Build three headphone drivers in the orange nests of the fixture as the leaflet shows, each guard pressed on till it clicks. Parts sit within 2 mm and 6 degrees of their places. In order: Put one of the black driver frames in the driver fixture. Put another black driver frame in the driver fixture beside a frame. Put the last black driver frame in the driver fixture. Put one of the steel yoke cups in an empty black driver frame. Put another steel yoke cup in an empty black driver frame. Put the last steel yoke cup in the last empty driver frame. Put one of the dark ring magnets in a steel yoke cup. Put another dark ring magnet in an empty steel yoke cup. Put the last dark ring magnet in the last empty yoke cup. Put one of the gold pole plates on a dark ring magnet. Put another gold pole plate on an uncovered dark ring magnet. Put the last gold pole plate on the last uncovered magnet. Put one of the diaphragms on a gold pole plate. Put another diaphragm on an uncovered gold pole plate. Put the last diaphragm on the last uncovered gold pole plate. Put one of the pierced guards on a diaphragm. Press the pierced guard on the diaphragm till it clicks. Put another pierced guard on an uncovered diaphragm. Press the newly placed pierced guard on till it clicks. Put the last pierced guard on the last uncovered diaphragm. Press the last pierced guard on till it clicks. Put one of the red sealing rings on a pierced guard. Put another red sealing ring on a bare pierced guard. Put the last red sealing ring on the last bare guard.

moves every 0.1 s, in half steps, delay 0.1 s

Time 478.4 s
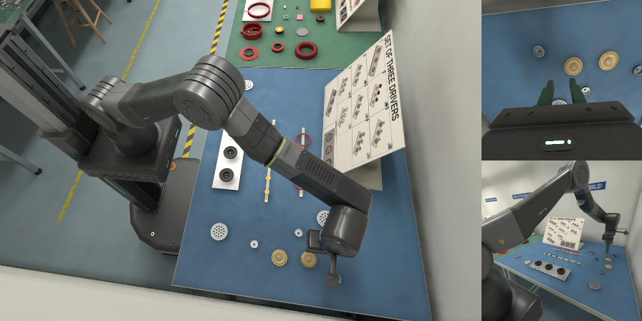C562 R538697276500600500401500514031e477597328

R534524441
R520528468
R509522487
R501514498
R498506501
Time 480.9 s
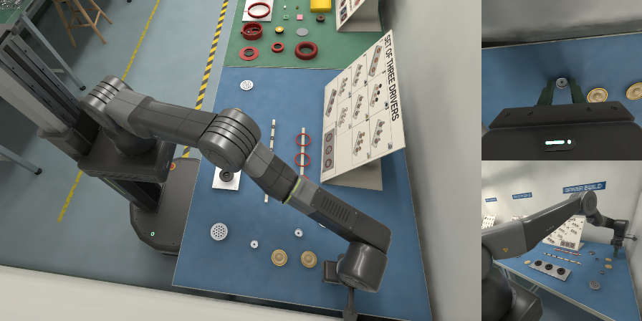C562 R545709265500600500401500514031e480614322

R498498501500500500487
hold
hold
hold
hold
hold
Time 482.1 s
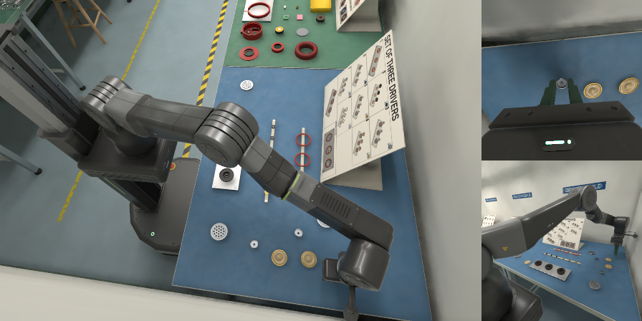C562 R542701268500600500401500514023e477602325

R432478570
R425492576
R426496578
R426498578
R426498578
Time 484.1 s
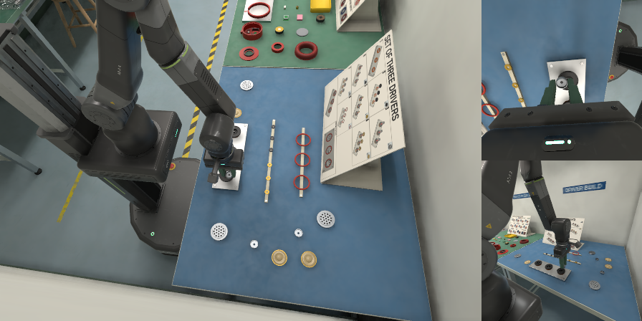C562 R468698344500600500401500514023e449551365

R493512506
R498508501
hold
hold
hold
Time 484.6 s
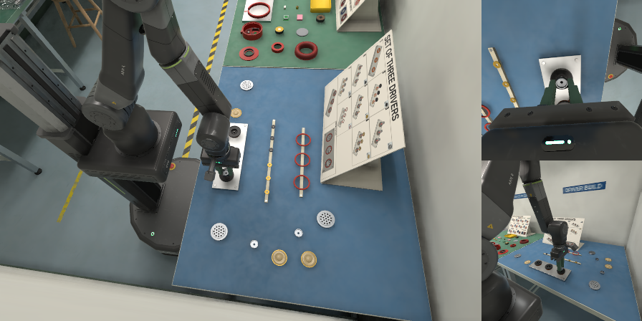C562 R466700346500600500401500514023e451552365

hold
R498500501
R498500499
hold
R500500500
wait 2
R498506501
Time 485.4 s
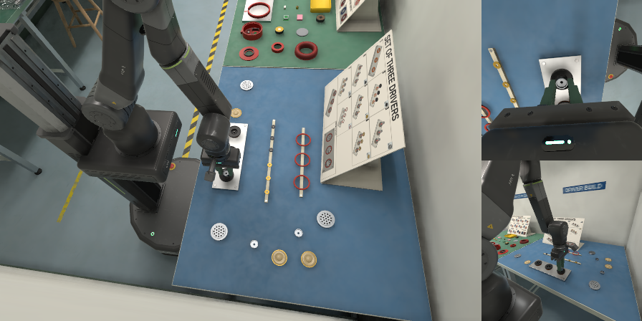C562 R466700345500600500401500514023e451553365

R498512501
R498512501
R498510501
hold
hold
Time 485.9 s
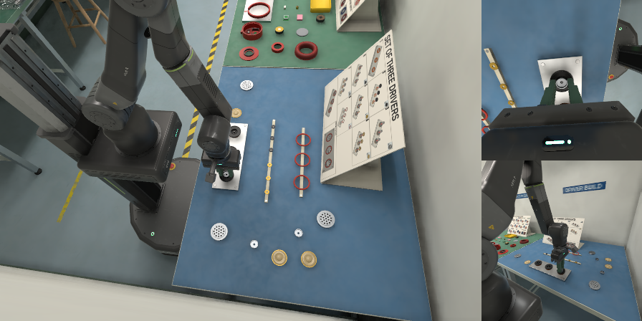C562 R466703345500600500401500514023e454555364

hold
R498500501500500500510
R498500501500500500508
hold
hold
hold
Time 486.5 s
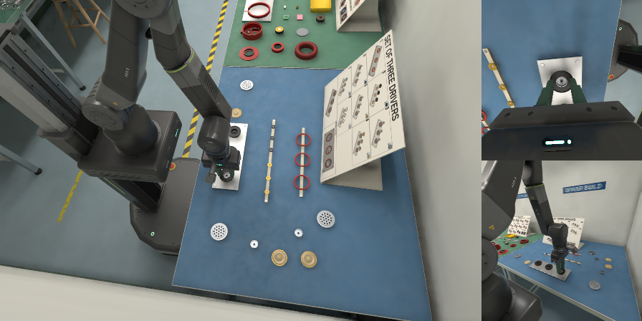C562 R466703345500600500401500514033e454555364

hold
hold
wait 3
R501482496
R503466489
R512468461
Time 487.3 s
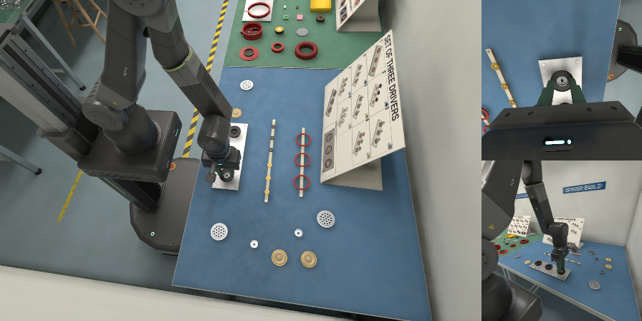C562 R467700344500600500401500514031e450552364

R525478431
R534490410
R538496401
R539498397
R537498399
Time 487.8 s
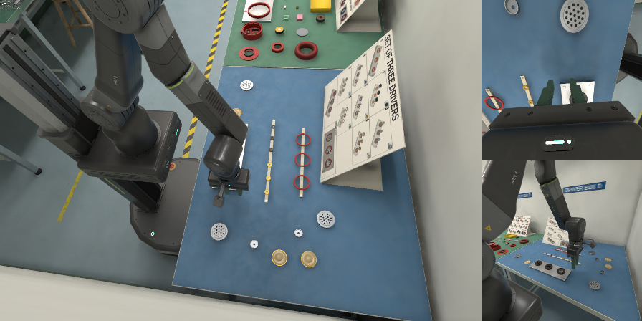C562 R476697321500600501401500514031e449554350

R537500399
R537500399
R536506403
R534514412
R524524436
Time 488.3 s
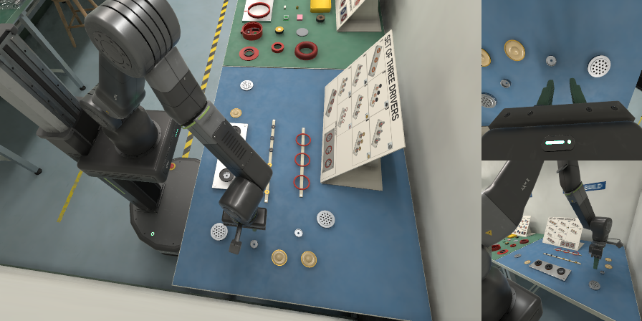C562 R486699294500600501401500514031e453564335

R513528463
R505524486
R499516498
R499508502
hold
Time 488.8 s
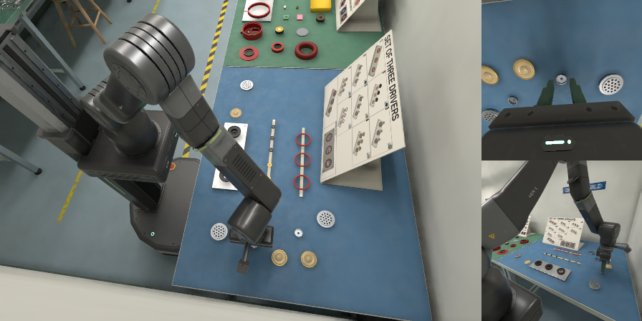C562 R488704289500600500401500514031e457569331

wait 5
R499498502
hold
hold
R499508502
R499518502
R499520502
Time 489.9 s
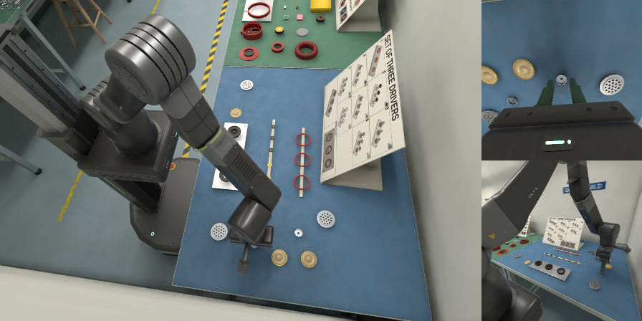C562 R488706289500600500401500514031e458570330

R499514502
R499506502
hold
hold
R498498501499500498487
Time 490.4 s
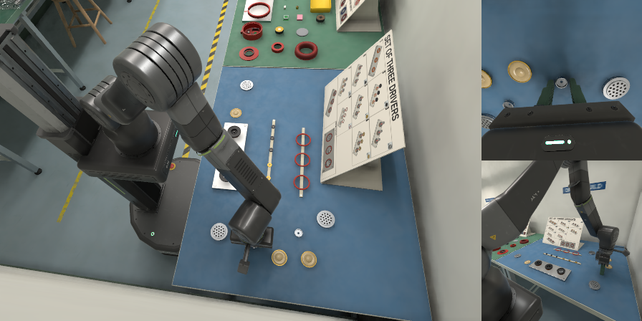C562 R488709289500600500401500514031e459572329

hold
hold
hold
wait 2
R499496502500500500494
R499478502
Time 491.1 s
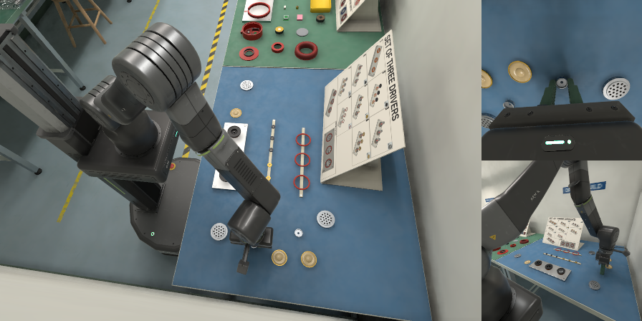C562 R488709289501600500401500514023e458571329

R498460507
R493450529
R487450553
R480464580
R476480597
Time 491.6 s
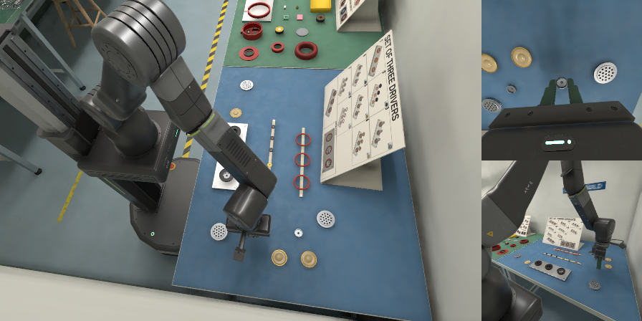C562 R486698300501600500401501514023e453561339

R474492604
R473496607
R473498607
R475498606
R474500604
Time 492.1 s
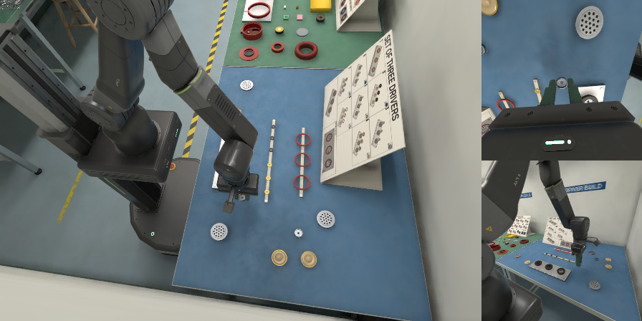C562 R479697328501600499401501514023e451554355

R472500605
R472500605
R474498604
R476500602
R476502595
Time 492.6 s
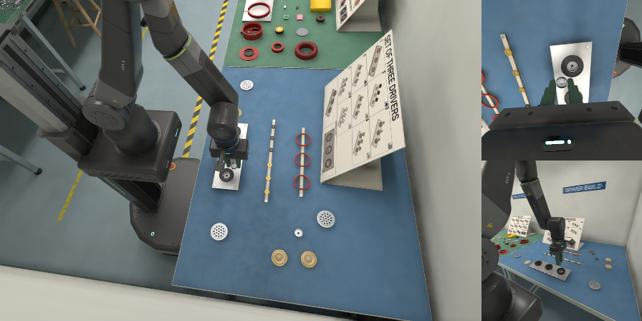C562 R472697356501600499401501514023e449550374

R480506574
R486510549
R494514524
R498514509
R500508500
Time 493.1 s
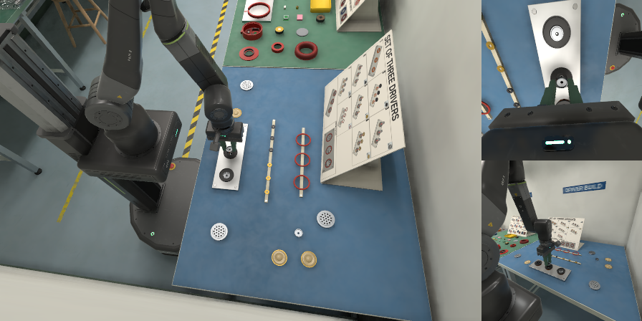C562 R469700368501600500401501514023e451552382

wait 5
R498500499
hold
R499500498
hold
hold
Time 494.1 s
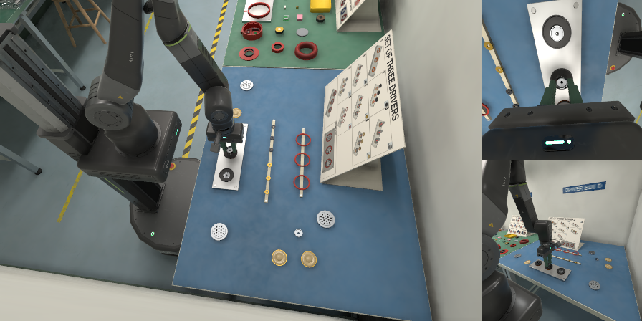C562 R469700367501600500401501514023e451552382

R498506499
R498512499
R498514499
R500510500
hold
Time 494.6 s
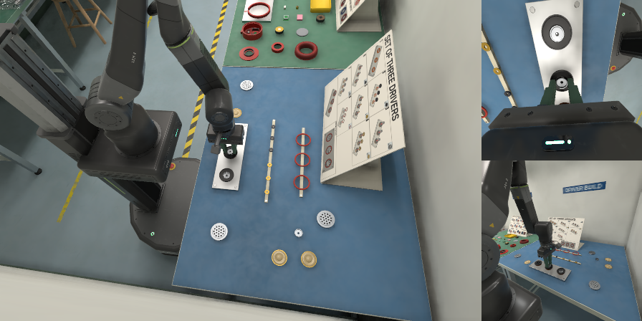C562 R469703367500600500401500514023e454554382

R498500501
hold
hold
R498500501500500500510
R498500501500500500508
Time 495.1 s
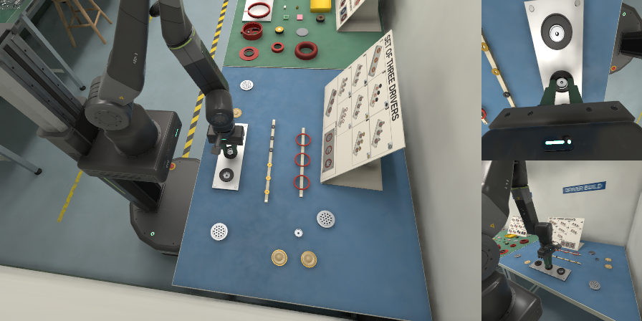C562 R469703367500600500401500514023e455555382

hold
R499498498
hold
hold
hold
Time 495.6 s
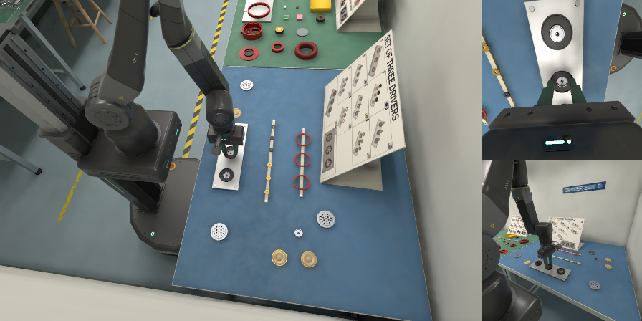C562 R469703367500600500401500514031e454554382

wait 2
R499484498
R504468493
R519468472
R536478449
R551488428
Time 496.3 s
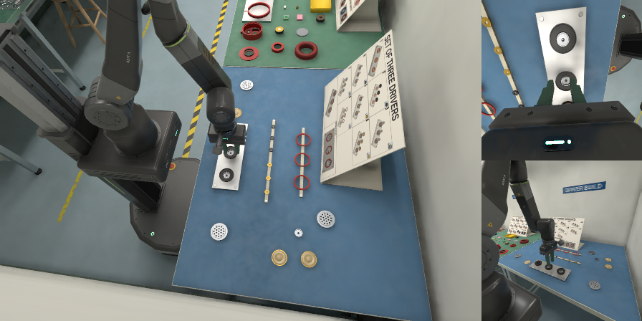C562 R474698361500600500401500514031e450551377

R559494420
R561498417
R561500417
R559500418
R559500418
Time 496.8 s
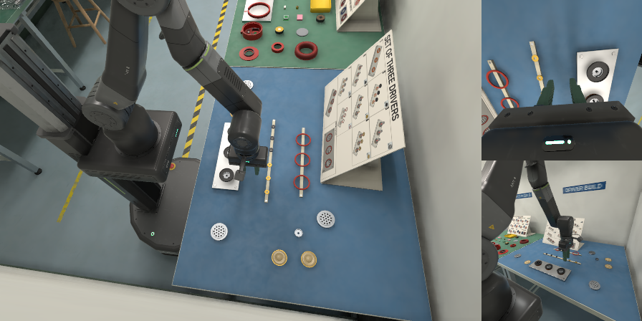C562 R490697339500600500401500514031e455556363

R559498418
R561498417
R561498417
R559498420
R559500420
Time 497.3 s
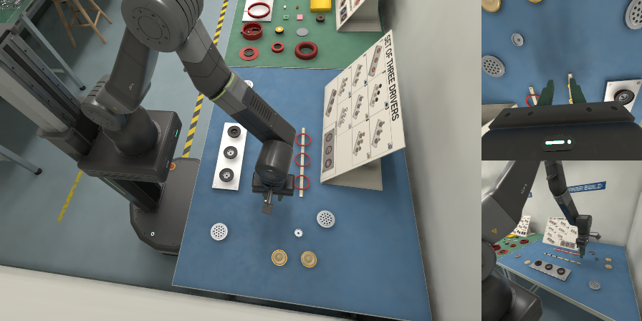C562 R507697317500600500401500514031e462564350

R559502420
R556508423
R550516431
R533524454
R519526476
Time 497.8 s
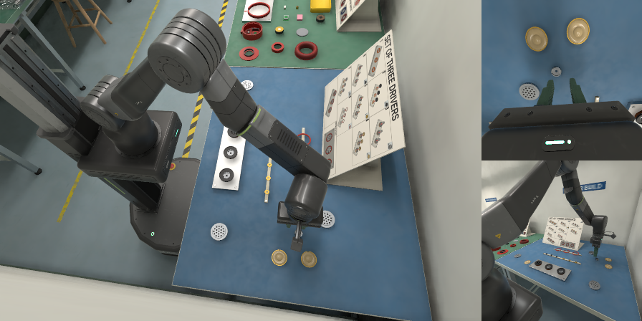C562 R521701298500600501401500514031e469577340

R506522492
R499516498
hold
R499500502
hold
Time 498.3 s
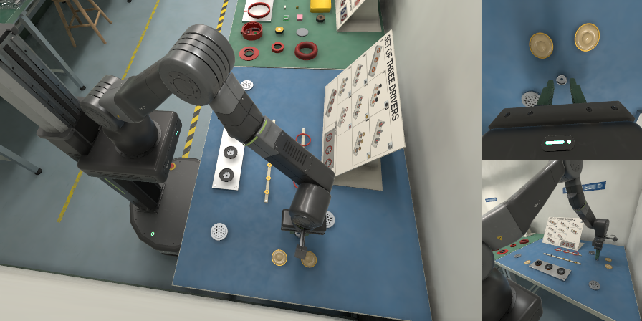C562 R522704297500600500401500514031e471580338

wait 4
R499498502
hold
hold
R499498502
hold
R499500502
R498508501
R498516501
R498518501
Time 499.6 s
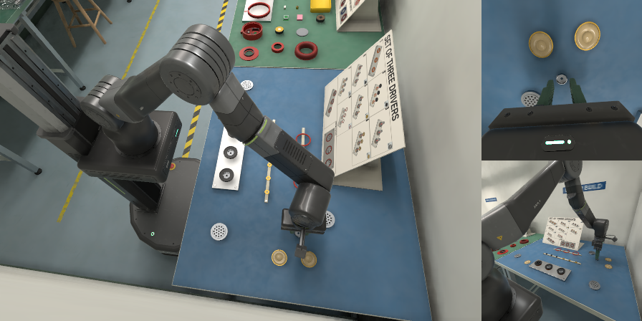C562 R522706297500600500401500514031e472581338

R498514501
R498508501
hold
R499498502
hold
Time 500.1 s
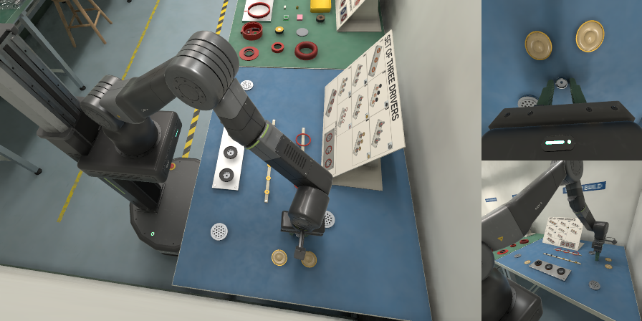C562 R522709297500600500401500514031e473582338

R499498502500498500487
hold
hold
hold
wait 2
R498494501500500500494
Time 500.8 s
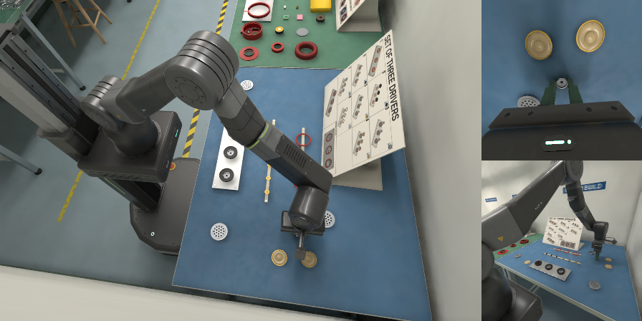C562 R522709297500600500401500513023e473582338

R499478502
R498460507
R486448526
R472450549
R459464573
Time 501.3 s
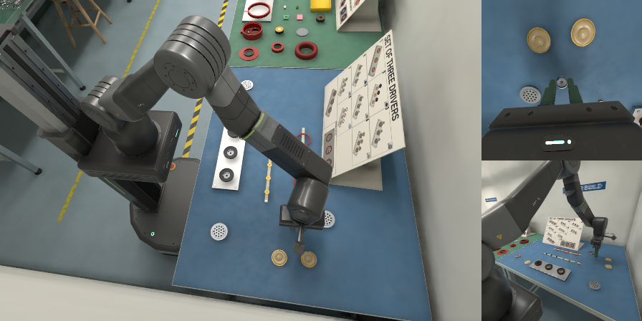C562 R519699302501600500401500513023e468574342

R453482589
R449492596
R447496597
R447498597
R447498597
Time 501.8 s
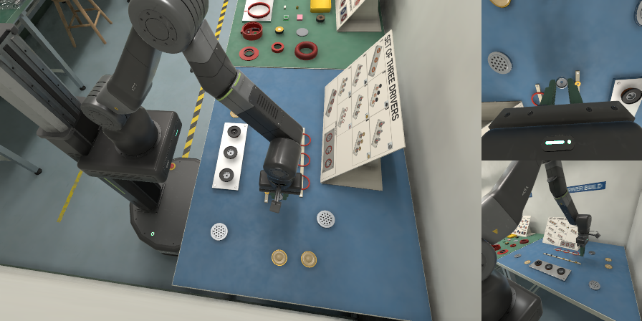C562 R506697327501600500401501513023e461562356

R447498595
R447500595
R447500595
R447498597
R447498597
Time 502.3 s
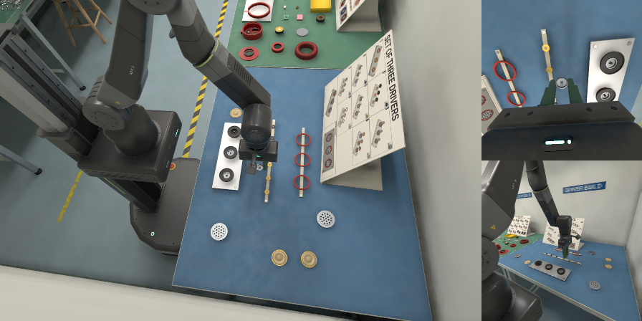C562 R492697353500600500401501513023e455555372

R447500595
R447498595
R449498594
R450500592
R452504585
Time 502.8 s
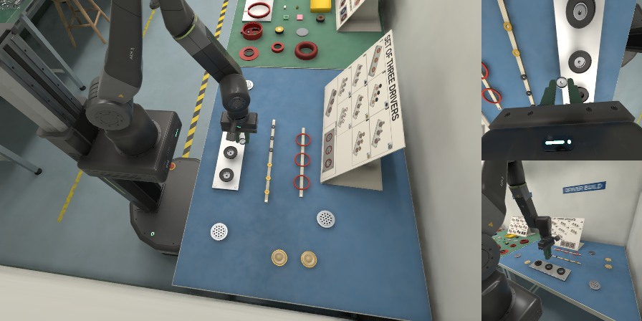C562 R478697378500600499401501513023e448551389

R462506566
R475510544
R487514522
R496514507
R500508500
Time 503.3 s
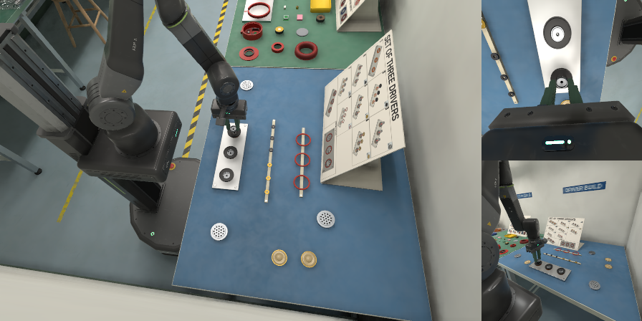C562 R472700389500600500401500513023e448552398

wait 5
R499500498
hold
hold
hold
R498506499
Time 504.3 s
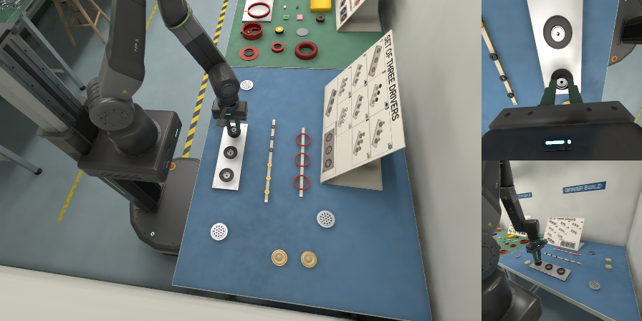C562 R472700389500600500401500513023e448553398

R498512499
R498514499
R498510499
hold
R499500498
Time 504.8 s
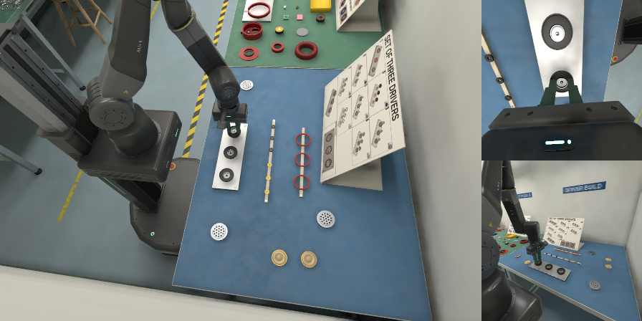C562 R472703389500600500401500513023e451555399

hold
hold
R498500501500500500510
R498500501500500500508
hold
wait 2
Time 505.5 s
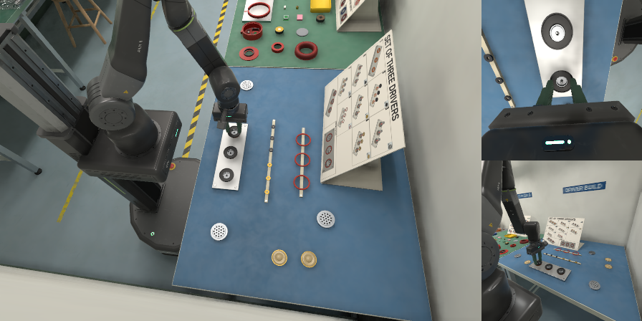C562 R472703389500600500401500513031e451555399

hold
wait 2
R501482498500500500491
R509466495
R537468490
R569478486
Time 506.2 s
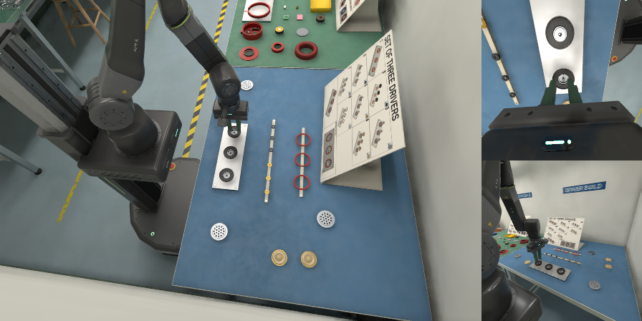C562 R476698388500600500401500513022e448552396

R590490482
R600498479
R600506479
R590514480
R562524485
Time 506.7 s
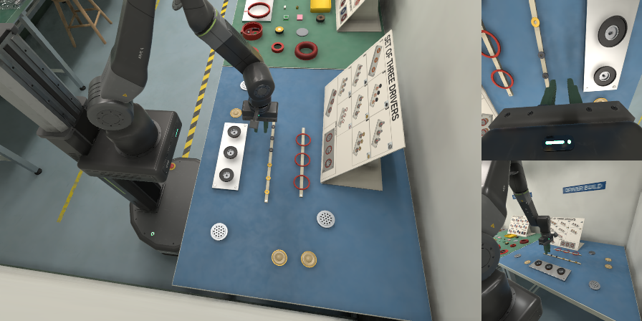C562 R502699383500600500401500513022e458558391

R535530493
R512524497
R502516499
hold
hold
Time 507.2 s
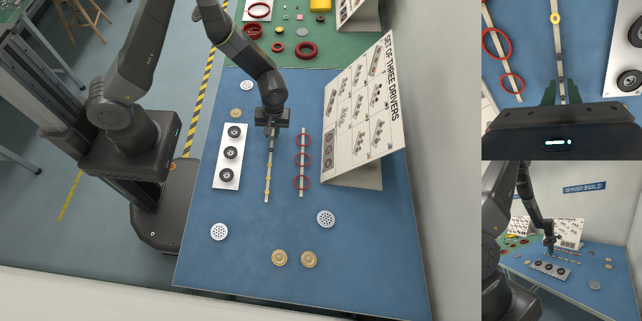C562 R506704382500600500401500513022e464564391

hold
R498500499
hold
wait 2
R500506500
R502514499
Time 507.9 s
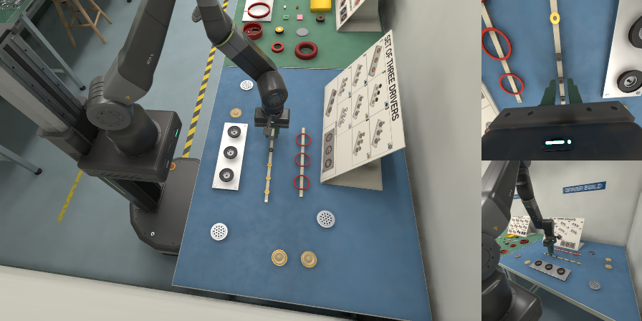C562 R506705382500600500401500513022e465564391

R502516499
R499512498
hold
hold
hold
R498500501500500500488
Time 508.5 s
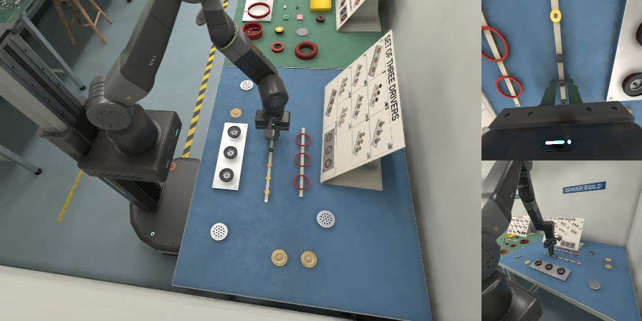C562 R507708382500600500401500513022e467566391

hold
hold
R498498499
hold
hold
R498488499
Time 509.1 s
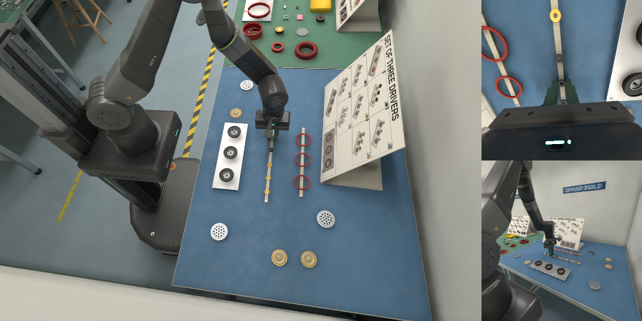C562 R507708382500600500401500513015e467566391

R498470499500500500495
R487458491
R470454475
R451460455
R434474439
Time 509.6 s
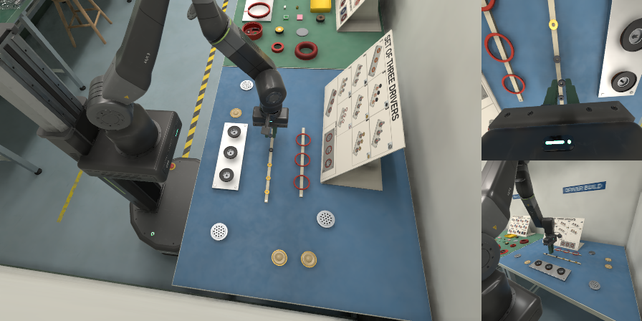C562 R503699379500600500401500513015e458558387

R424488431
R421496430
R421500428
R421500428
R424500431
